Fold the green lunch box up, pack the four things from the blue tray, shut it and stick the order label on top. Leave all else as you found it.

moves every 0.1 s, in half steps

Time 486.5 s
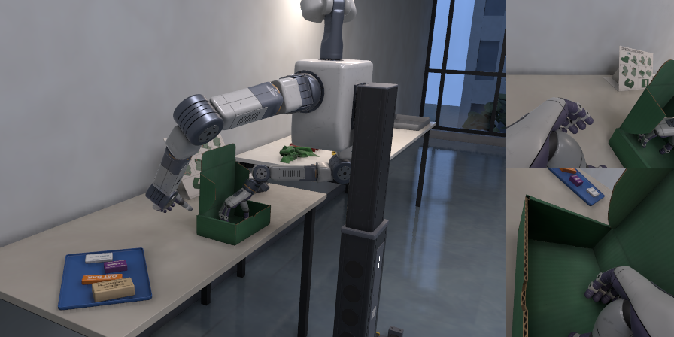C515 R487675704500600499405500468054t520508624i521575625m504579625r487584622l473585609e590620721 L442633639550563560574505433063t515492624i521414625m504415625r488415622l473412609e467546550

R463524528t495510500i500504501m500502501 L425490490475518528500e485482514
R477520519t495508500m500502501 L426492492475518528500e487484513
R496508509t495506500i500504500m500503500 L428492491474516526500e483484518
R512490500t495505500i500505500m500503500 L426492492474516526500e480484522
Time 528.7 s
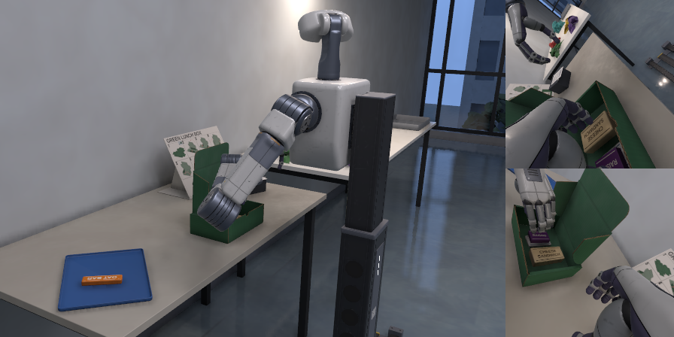C515 R523628750499600500401499483057t515511624i521583625m504583625r487584622l473585609e625603760 L488649685480597515459506409064t515493624i521414626m504414625r488414621l472411609e480614577

L437498395499484498500e503430387
L436498398499484498500e503416395
L435500397498482501500e506406400
L435500397498482501500e507396409
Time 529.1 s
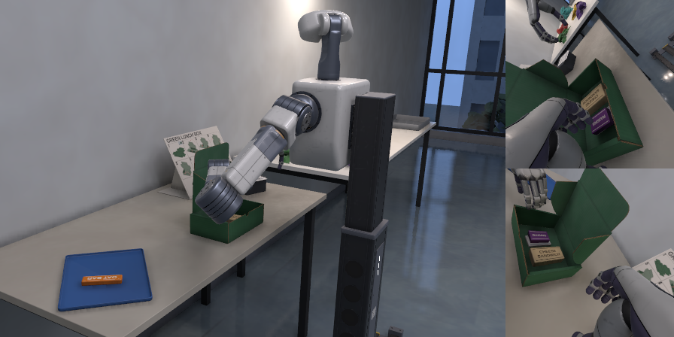C515 R523628751499600500401499483057t515511624i521583625m504583625r487584622l473585609e625603760 L477649667479597513468506405064t515493624i521414626m504414625r488414621l472411609e481598555

L433500400500484500500
L426500405500484500500
L416502411500484500500
L409504418498486501500
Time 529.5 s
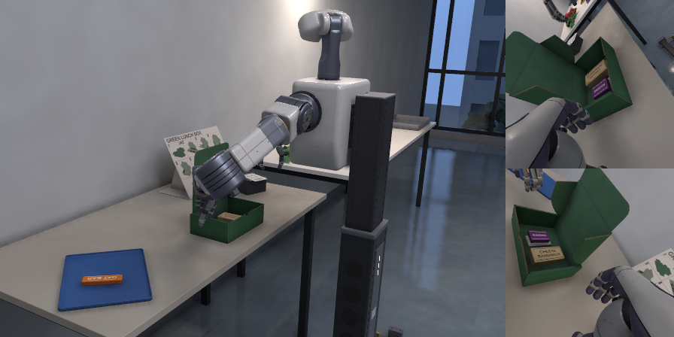C515 R523628750499600500401499483057t515511624i521583625m504583625r487584622l473585609e625603760 L463649647477597510479506402064t515493624i521414626m504414625r488414621l472411609e482577541

L406506422498486501500
L405506423500486500500
L406506422500486500500
L406504422500486500500
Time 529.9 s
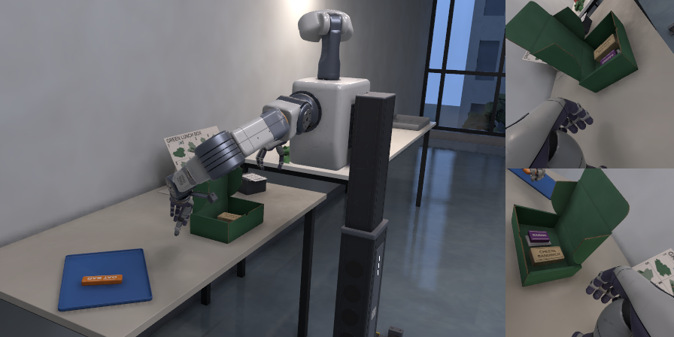C515 R523628750499600500401499483057t515511624i521583625m504583625r487584622l473585609e625603760 L442650629476597508490505401064t515493624i521414626m504414625r488414621l472411609e482565538

L406504422500486500500
L405506423500484500500
L405506423500484500500
L407506423498486501500
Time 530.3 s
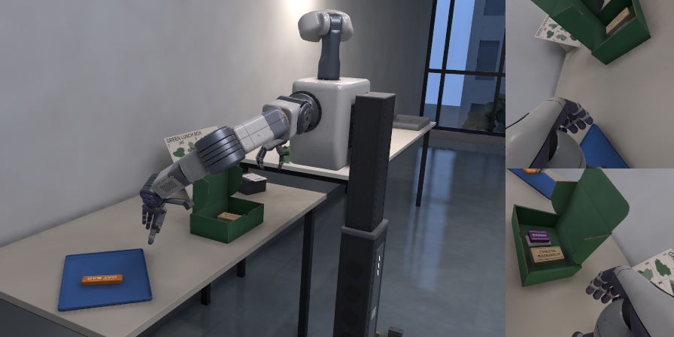C515 R523628750499600500401499483057t515511624i521583625m504583625r487584622l473585609e625603760 L423651614476597505500506400064t515493624i521414626m504414625r488414621l472411609e482563538

L406504422498486501500
L406504422500486500500
L407506423500486500500
L409506427500486500500
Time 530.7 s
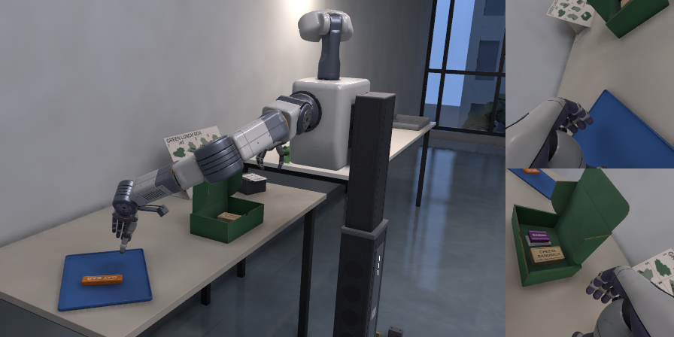C515 R523628750499600500401499483057t515511624i521583625m504583625r487584622l473585609e625603760 L405651598475597503510506401064t515493624i521414626m504414625r488414621l472411609e481570540

L424504439498488501500
L443502453498490501500
L470502474
hold
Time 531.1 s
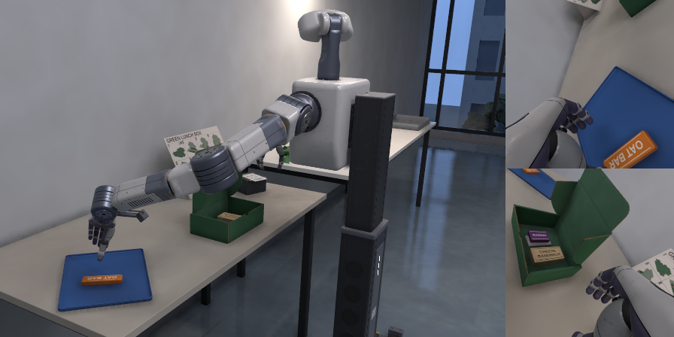C515 R523628750500600500401500483057t515511624i521583625m504583625r487584622l473585609e625603760 L393652588475597502516506401064t515493624i521414626m504414625r488414621l472411609e478576544

hold
hold
L500500500
L502512499t500495500i500504500m500505500r500505500l500505500
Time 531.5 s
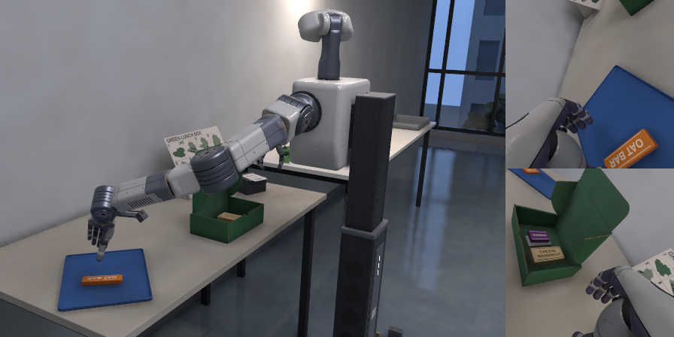C515 R523628750500600500401500483057t515511624i521583625m504583625r487584622l473585609e625603760 L393652588475597501516505401064t515493624i521414626m504414625r488414621l472411609e478576544

L502532496
L506558494t500495500i500504500m500505500r500505500l500504500
L506578494t500499500i500501500m500501500l500502500
L505584497t500494500i500503500m500502500
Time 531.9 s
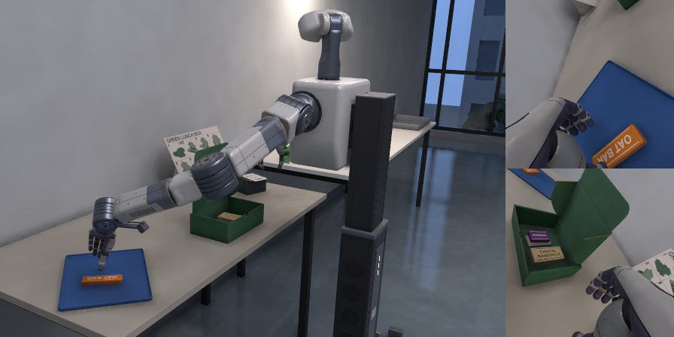C515 R523628750499600500401499483057t515511624i521583625m504583625r487584622l473585609e625603760 L394662587475597501516505401054t515488624i521418626m504419625r488419621l472417609e478583547

L502570499t500498500i500501500m500501500
L500550500t500493499i500504499m500503499
L502530499t500501500i500501500m500501500
L502516499m500499500
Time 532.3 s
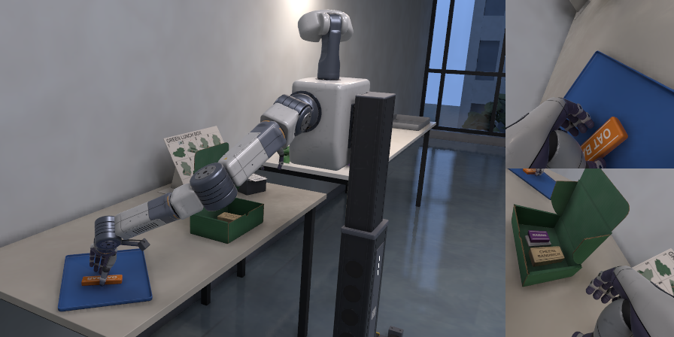C515 R523628750500600500401500483057t515511624i521583625m504583625r487584622l473585609e625603760 L394673587475597501516505401046t515483624i521421625m504421625r488420621l473418609e478590552

Lm500499500
Lt500504501
hold
Lt501505501
Lt500497500i500505500m500504500r500505500l500504500
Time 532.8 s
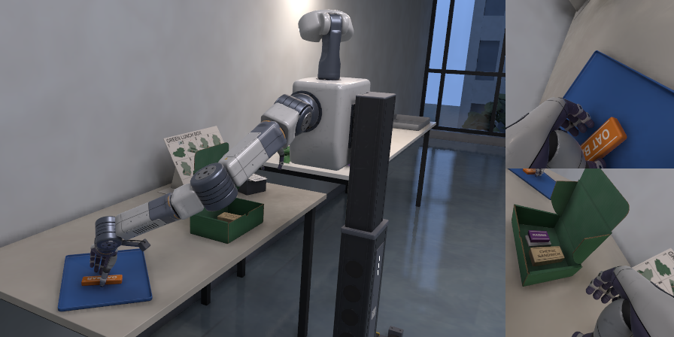C515 R523628751499600500401499483057t515511624i521583625m504583625r487584622l473585609e625603760 L394673587475597501516505401048t515483625i521421626m504421625r488420621l473418609e478590552

Lt500496500
Li500506500m500504501r500505500l500504500
L500506500t500496500i500506500m500504501r500505500l500504500
Lt500496500i500506500m500505500r500505500l500504500
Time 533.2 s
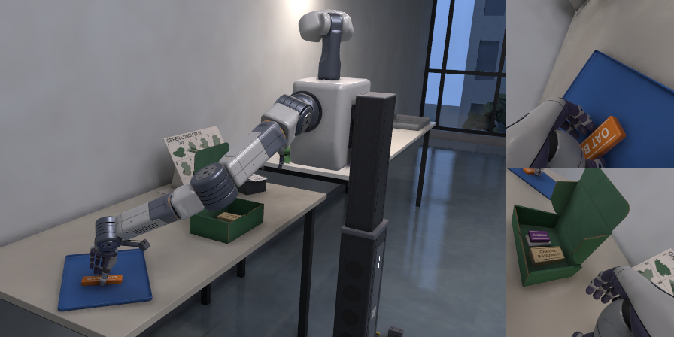C515 R523628750499600500401499483057t515511624i521583625m504583625r487584622l473585609e625603760 L394673586475597500516505401039t514481625i521428626m504426626r488426622l472423609e478590552

Lt501496500i500506500m500506500r500505500l500504500
Lt501495500i500506500m500506500r500505500l500504500
Lt501494500i500506500m500506500r500505500l500505500
Lt501499500i500501500m500506500r500505500l500505500
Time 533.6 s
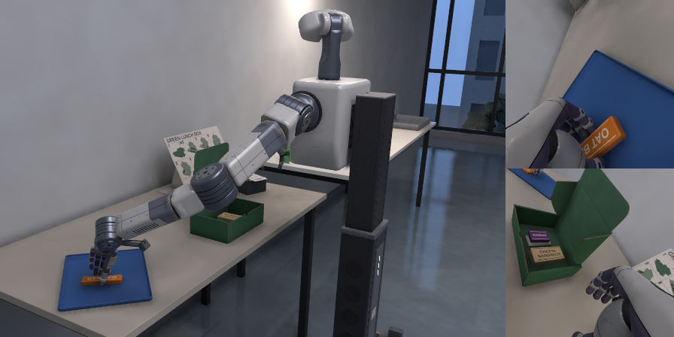C515 R523628751499600500401499483057t515511624i521583625m504583625r487584622l473585609e625603760 L394673586475597500516505401032t514480625i521434626m504433626r488433622l472429609e478590552

Lt501497499i500503499m500501499r500506500l500506500
Lt501491499i500506499m500501499r500507500l500508500
Lt502485497i500508498m500502498
Lt502481496i500509497m500504498r500502499
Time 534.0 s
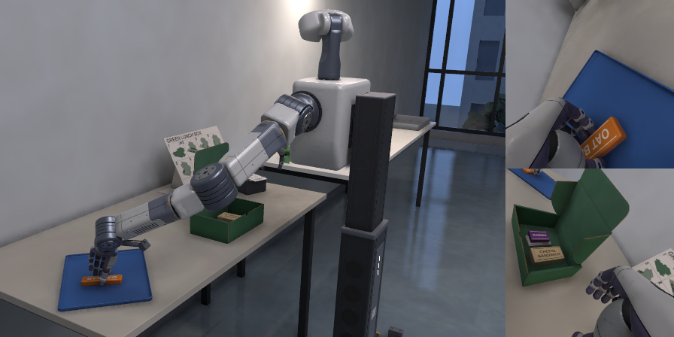C515 R523628751499600500401499483057t515511624i521583625m504583625r487584622l473585609e625603760 L394673586475597501516505401030t514480625i521436626m504434625r487438622l472438609e478590552

Lm500503499r500503499
hold
Lr500502499
Lt502483497
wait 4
L501500502
L501492502
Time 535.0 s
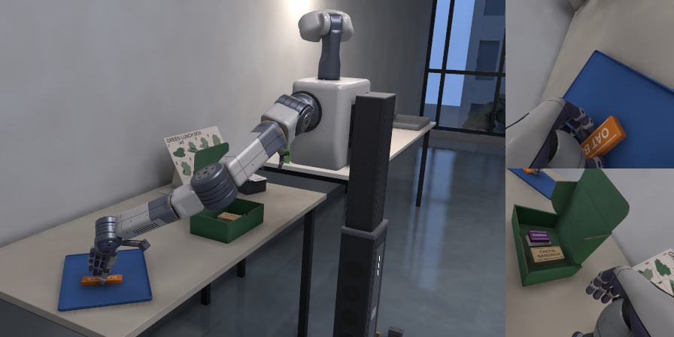C515 R523628751499600500401499483057t515511624i521583625m504583625r487584622l473585609e625603760 L394673587475597501516505401029t515479625i522435626m504434625r487438621l472439609e478590552

L500472500
L500448500t500488497i499508498m500502499r501501500
L500420500
L500404500
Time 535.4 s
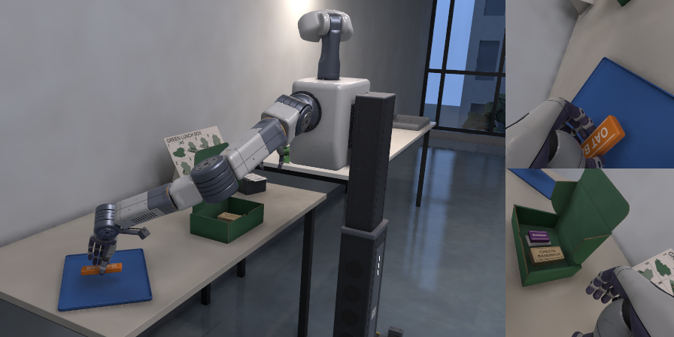C515 R523628750500600500401500483057t515511624i521583625m504583625r487584622l473585609e625603760 L394662586475597501516505401030t515479624i521434626m504433625r488438621l472439609e478584547

L500412500t500488498
L501434502
L500466500
L500486500
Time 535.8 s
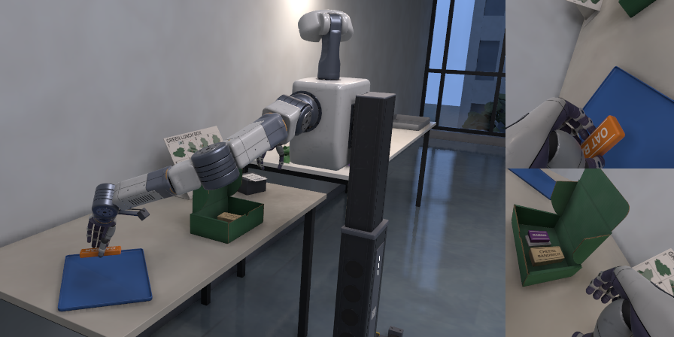C515 R523628751500600500401500483057t515511624i521583625m504583625r487584622l473585609e625603760 L394650587475597501516505401030t514479624i521434626m504433625r488438621l472439609e479574542

hold
hold
hold
L518500514500504500500
L539500532500508500500
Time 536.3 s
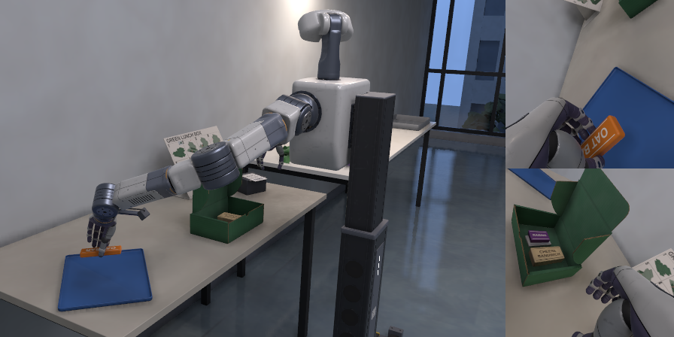C515 R523628750500600500401500483057t515511624i521583625m504583625r487584622l473585609e625603760 L394650587475597501516505401030t514479624i521434626m504433625r488438622l472439609e479573542

L564500554500514500500
L581498570500518500500
L591500578500520500500
L594500578500520500500
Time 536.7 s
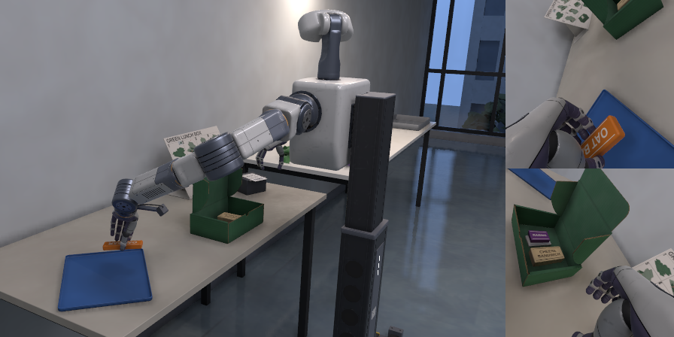C515 R523628750500600500401500483057t515511624i521583625m504583625r487584622l473585609e625603760 L410650600475597504504505400030t514479624i521434626m504433625r488438622l472439609e481566538

L594500578502520499500t500487498m500503500
L592498579502520499500
L592500579501520497500t500488498
L592498579500520500500
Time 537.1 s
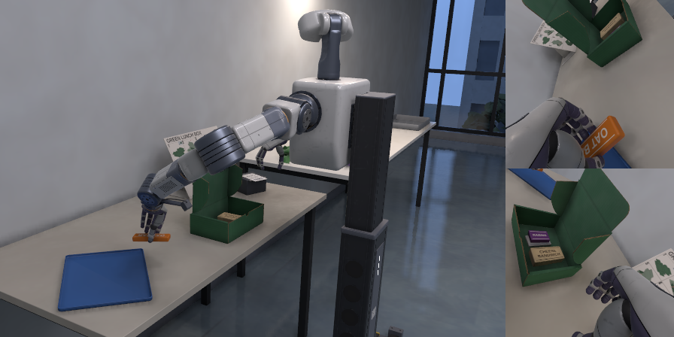C515 R523628750500600500401500483057t515511624i521583625m504583625r487584622l473585609e625603760 L428650616476597507491505401030t514479625i521434626m504433626r488438622l472439609e482563537

L592498579500522500500
L592498579502522499500
L592500579502520499500
L593500581502520499500
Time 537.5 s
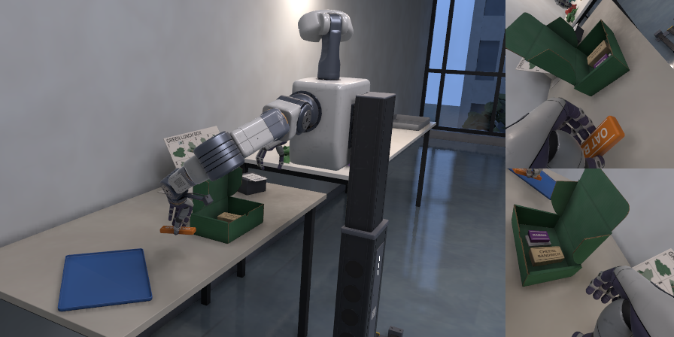C515 R523628750500600500401500483057t515511624i521583625m504583625r487584622l473585609e625603760 L447650632477597511477505403030t514479625i521434626m504433626r488438622l472439609e481568539

L593500581500520500500
L590498580500520500500
L586500585500518500500
L578500591500514500500
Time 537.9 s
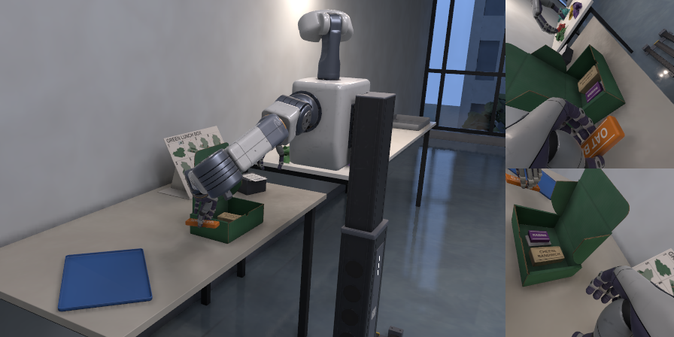C515 R523628750500600500401500483057t515511624i521583625m504583625r487584622l473585609e625603760 L463650646479597513465505406030t514479625i521434626m504433626r488438622l472439609e480581544

L570500598500510500500
L566502602500508500500
L563502605502506499500
L563502605502506499500e501594600
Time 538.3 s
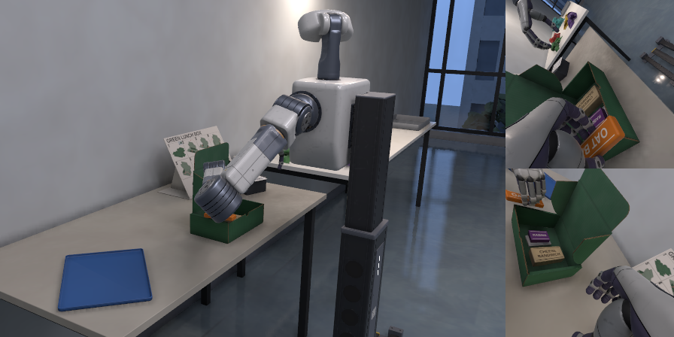C515 R523628750500600500401500483057t515511624i521583625m504583625r487584622l473585609e625603760 L478651669480597515458505409030t514479625i521434626m504433626r488438622l472439609e480602559

L563500605500506500500e501582608
L560500604500506500500t501487497r500502499e504572613
L553500604500506500500t501485497i500509498m501504499e510560614
L540504602500506500500t501484496i500510497m501504498e508548611
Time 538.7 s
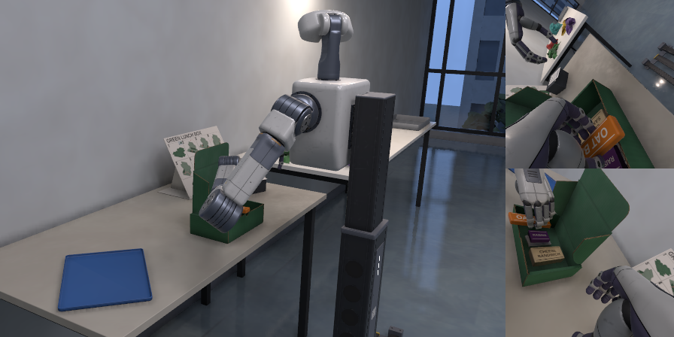C515 R523628751500600500401500483057t515511624i521583625m504583625r487584622l473585609e625603760 L490651690481597515455505411030t514478624i521434626m504434626r488438621l472439609e481617582

L510506602e499530607
L479514595e491514595
L466534571
L474554542
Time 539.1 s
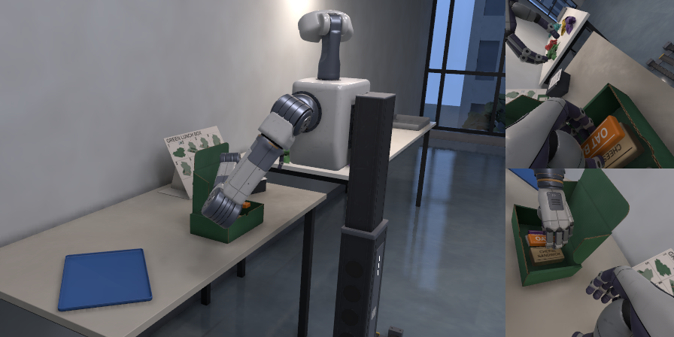C515 R523628751500600500401500483057t515511624i521583625m504583625r487584622l473585609e625603760 L489654708481597515453505412029t514479624i521435626m504434625r488438621l472439609e480621600

L487558517
L494548506
L497534499
L499520498t500488498i499507498m500503499r500501500
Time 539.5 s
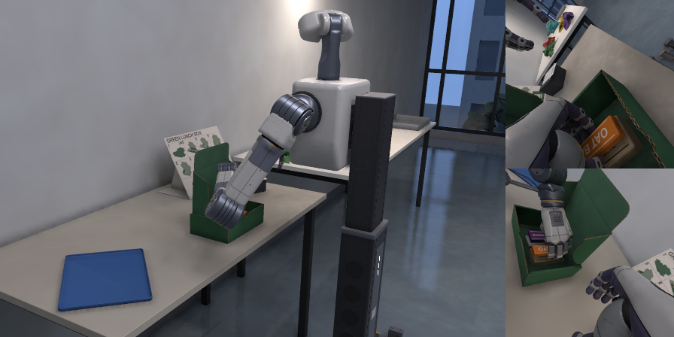C515 R523628750500600500401500483057t515511624i521583625m504583625r487584622l473585609e625603760 L487664711481597516453505412029t514479624i521435626m505434625r488438621l472439609e483623602

L500510500
hold
Lt501488498
hold
hold
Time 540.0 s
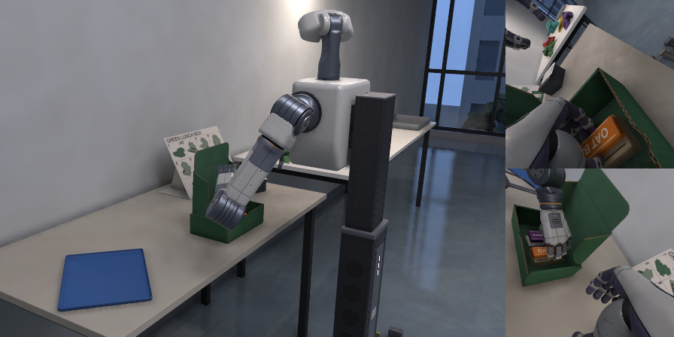C515 R523628750499600500401500483057t515511624i521583625m504583625r487584622l473585609e625603760 L487665711481597516453505412030t514479624i521435626m504434625r488438621l472439609e483623602

Rt500489500i500512500m500512500r500511500l499510498 L500502500t500494499i500504499m500501500
Rt500479499i500521499m500524500r500522500l499519493 Lt499500500i500501500m500500501r500499500
Rt500480499i500517500m500520500 Lt500502500i500498500m500498500r500498500l500498500
Rm500511500r500511499 L500502500t500504500i500496500m500496500r500495500l500495500
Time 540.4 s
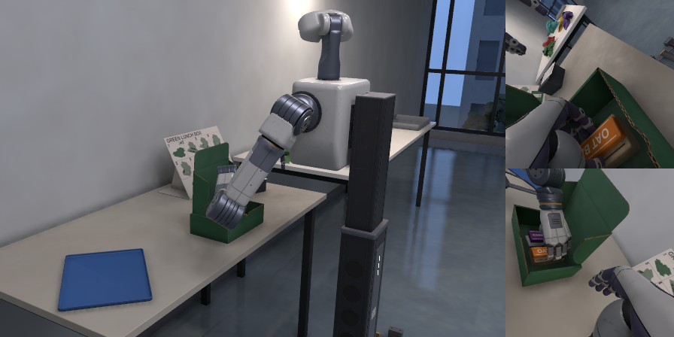C515 R523628750500600500401500483090t515495624i521599625m504600625r487600622l472600605e625603760 L487666710481597516453505412032t514480625i521434626m504433626r488438621l472438609e483623601

Ri500503499 L500496500t501509499i500487499m500488499r500486500l500486500
R498498501 L500486500t501511500i500484500m500485500r500486501l500483500
R488486500501506497500r500501500 L502464499t501506500i500488500r500487500l500486500e486492500
R473470503500510496500i500504499 L506446494t500501500i500495500m500495500r500491500l501492499e482488497
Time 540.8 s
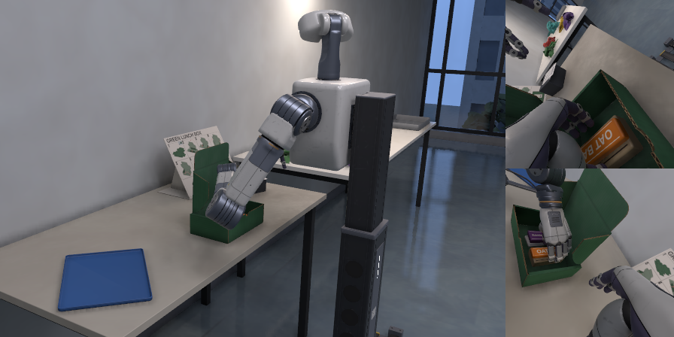C515 R523628751500600500401500483096t515488623i521602626m504606625r487606621l472603603e624603761 L487664710481597516453505412056t515490624i521419626m504420626r488423622l472422610e482623602

R451444505501518494500 L516436476l500494499
R433424506500524493500 L524438452r500498500l500496500
R423412506500530493500 L529454425
R419412503499530491500e339500537 L522474406502500496500
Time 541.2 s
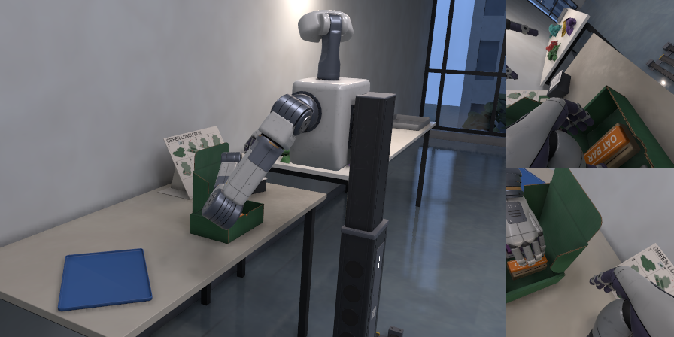C515 R511614752505600500400505500096t515488623i521605625m504606625r487607622l472603603e603604770 L491651702481597516453505412058t515490624i521417625m504417626r488417622l472414609e481621594

R414420497499528491500e334490526 L495486397505500492500
R404430487499528491500e343462528 L467490394505500490500
R397442479499528491500e360436529 L448492394507500489500
R394452474500528493500e373422523 L441494395508500486500
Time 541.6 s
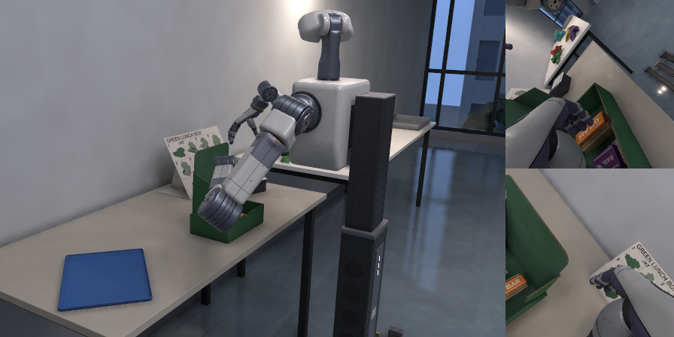C515 R493600750511599497403512519096t515488623i521605625m504606625r487607622l472603603e572597775 L487648681486597520454511412058t515490624i521417625m504417626r488417622l472414609e480611571

R394458470499526494500e380416511 L437494395508500483500
R395464464499524494500e388414502 L434496398510500482500
R398478453499522494500e394422489 L427502402512500478500
R400492442500522496500e397446468 L418506414513500475500
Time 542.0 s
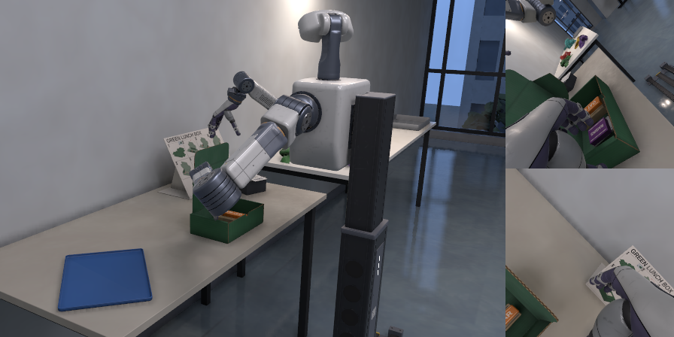C515 R472593742516599494408517536096t515488623i521605625m504606625r487607622l472603603e549581776 L475648661498596527456523413058t515490624i521417625m504417626r488417622l472414609e480592551

R404502433498520497500e402474448 L409508446512500478500
R406506429498518497500 L402508476512502481500
R414510434498516497500 L398512510510504482500
R422508440499514498500 L393512529508504486500
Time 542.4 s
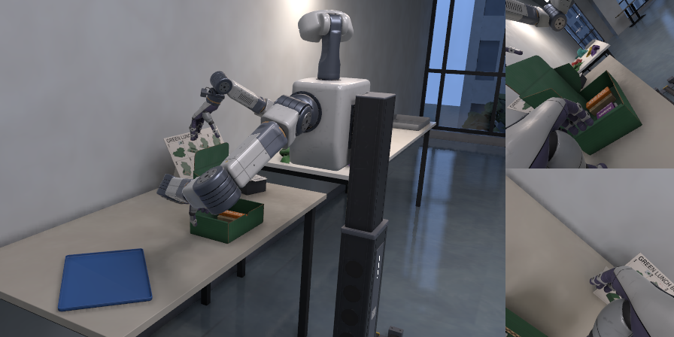C515 R454594728518598490414521547096t515488623i521605625m504606625r487607622l472603603e529576764 L456649654512593534459536416058t515490624i521417625m504417626r488417622l472414609e479593553

R450506461e457486461 L410512533505504490500
R476502480498504501500e482486486 L435508524503502493500
R494500494e496488500 L468504513
Re501498502 L490500506
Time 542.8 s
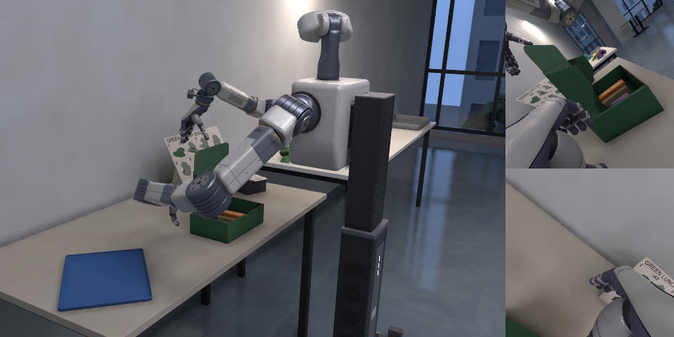C515 R446595723519598489416522550096t515488623i521605625m504606625r487607622l472603603e523573758 L442651660518591537460541418058t515490624i521417625m504417626r488417622l472414609e473600565

hold
hold
hold
hold
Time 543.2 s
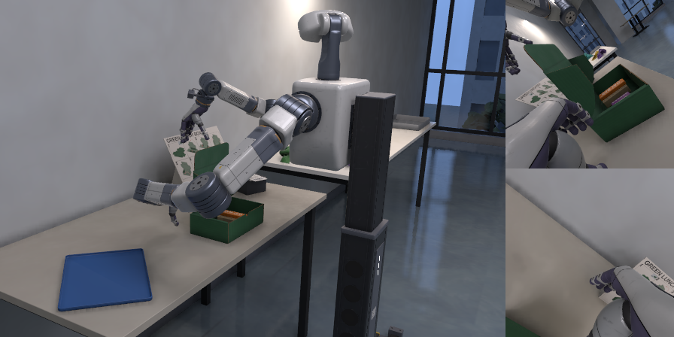C515 R446595723518598489416521550096t515488623i521605625m504606625r487607622l472603603e523574758 L442651660517591537460541418058t515490624i521417625m504417626r488417622l472414609e473600565

hold
R501498502
hold
hold
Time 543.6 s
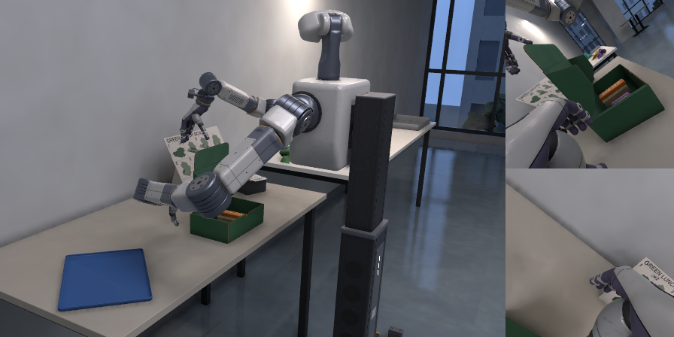C515 R447595723518598489416521550096t515488623i521605625m504606625r487607622l472603603e523574759 L442651660517591537460541418058t515490624i521417625m504417626r488417622l472414609e473600565

hold
R502496499503500508500 L484510505500502500500
R501494497503498517500 L470520516500506500500
R502492496505496527500 L460530546502518499500
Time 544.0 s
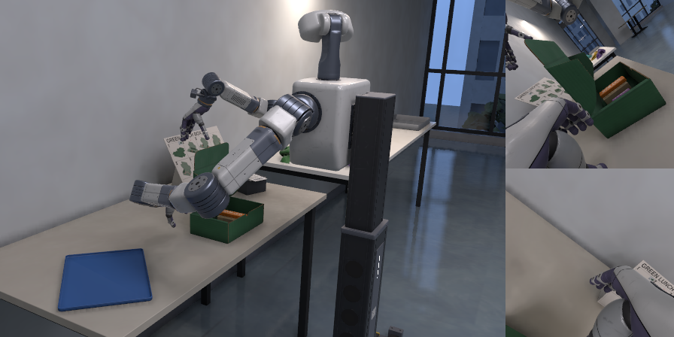C515 R446594723511599491415514550096t515488623i521605625m504606625r487607622l472603603e524574760 L438653662519591537457541419058t515490624i521417625m504417626r488417622l472414609e472601569

R503490498507494533500 L460536579502528499500
R505488497509494537500 L468536600503534498500
R505488497509494537500 L478532604502534499500
R507488496507494538500 L499528600502528499500
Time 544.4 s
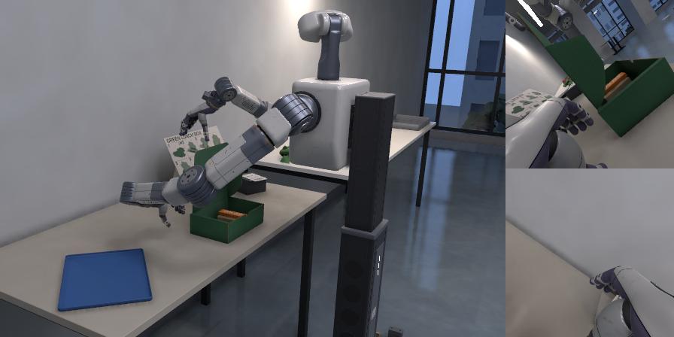C515 R446592722486599497412489547096t515488623i521605625m504606625r487607622l472603603e531578764 L433660681528590534441544432058t515490624i521417625m504417626r488417622l472414609e463605598

R508488495508494540500 L525526600500518500500
R512488493508494540500 L547528598
R514490492508494540500e542522521 L560524597498502501500
R513490494508494540500 L565524585
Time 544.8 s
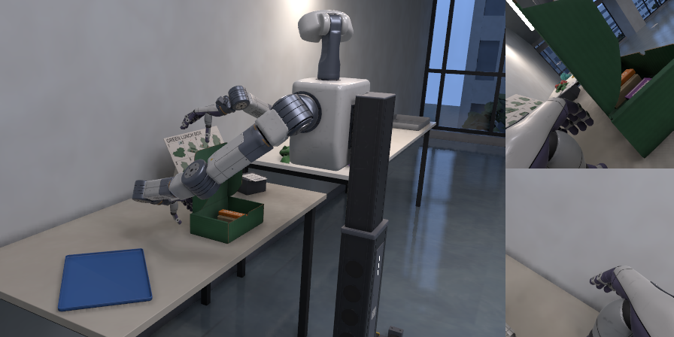C515 R447589721460591501417463542096t515488623i521605625m504606625r487607622l472603603e538583768 L442665700530590531438544435058t515490624i521417625m504417626r488417622l472414609e463605618

R514492496508494540500 L562520570
R514492496508496540500 L552514541
R516496492508494540500 L540506515
R516496492509494541500 L524504497
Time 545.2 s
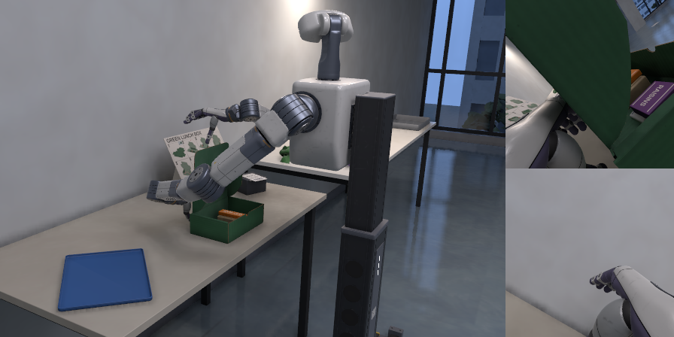C515 R449587720436577504429439536096t515488623i521605625m504606625r487607622l472603603e547590771 L452668707530590531437543435058t515490624i521417625m504417626r488417622l472414609e467609620

R516496492509494541500e550536504
R517498494508494540500e550534501 L503500498
R518500496508494540500e550536497
R524508492508494535500e550540493
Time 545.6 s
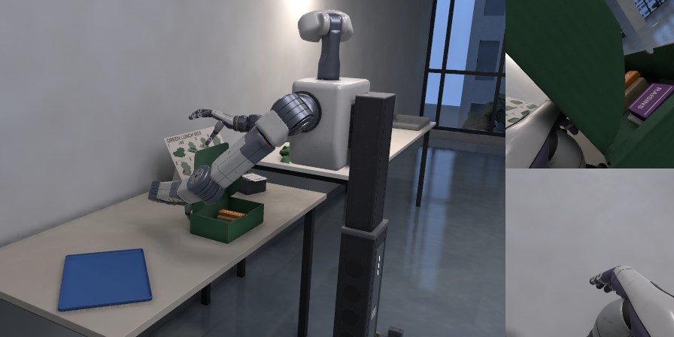C515 R452586719418556506447420529096t515488623i521605625m504606625r487607622l472603603e557597771 L453668707530590532438544435058t515490624i521417625m504417626r488417622l472414609e467609619

R529514486507496531500e546540490
R542524476504498521500e544536487 L499500498
R555534468e543534485
R569536459e540532485
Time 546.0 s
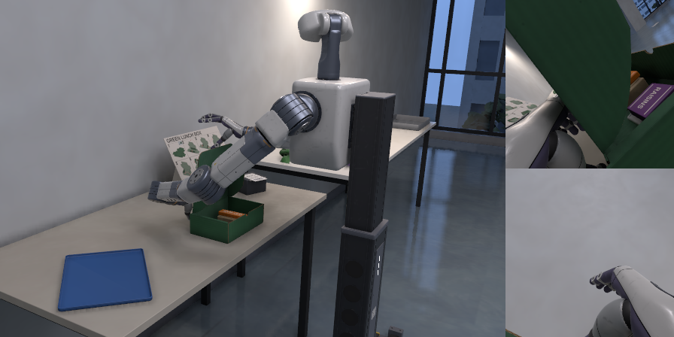C515 R462590714411546505457414526096t515490624i521605625m504606625r487607622l472603603e566604769 L453668707530590532438544435058t515490624i521417625m504417626r488417622l472414609e467609619

R577536454498500497500
R563524461493500488500t500497499
R539520476489500479500
R515518490484500470500t500497499
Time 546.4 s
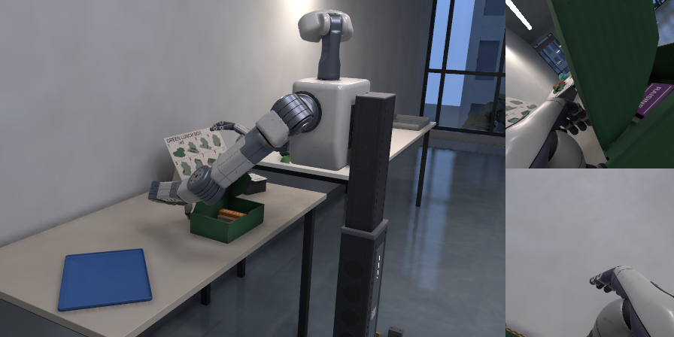C515 R473595707416554503449420531096t515489623i521605625m504606625r487607622l472604603e572609766 L453668707530590532438544435058t515490624i521417625m504417626r488417622l472414609e467610619

R503520498480500465500t500497499e479490504
R498518501478500464500e474486507
R498520501478500464500e473486505
R498520501479500463500
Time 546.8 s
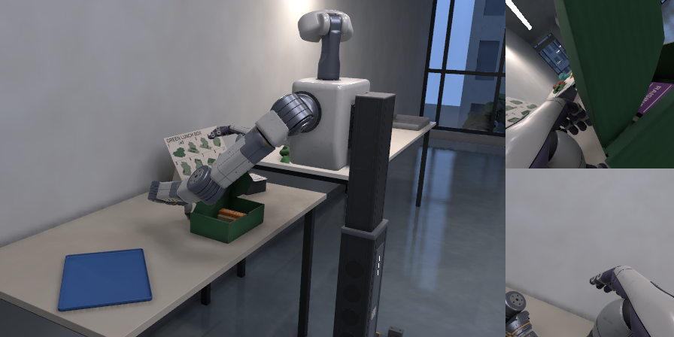C515 R473600707432573493432440541096t515488623i521605625m504606625r487607622l472604603e567607767 L453668707530590532438544435058t515490624i521417625m504417626r488417622l472414609e467610619

R500522500479498463500
R500524500479498463500 L500500500
R502526499478500464500t500497499
R502526499479500463500
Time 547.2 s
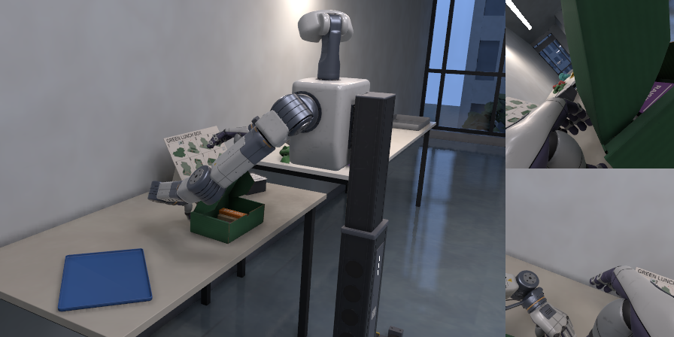C515 R474605707449584483421461547096t515488623i521605625m504606625r487607622l472604603e563605767 L453668707530590532438544435058t515490624i521417625m504417626r488417622l472414609e467610619

R503528498479500463500e478488502
R505528497479500463500e480488503
R505528497478500464500e483492499
R507530496478500464500e486496497
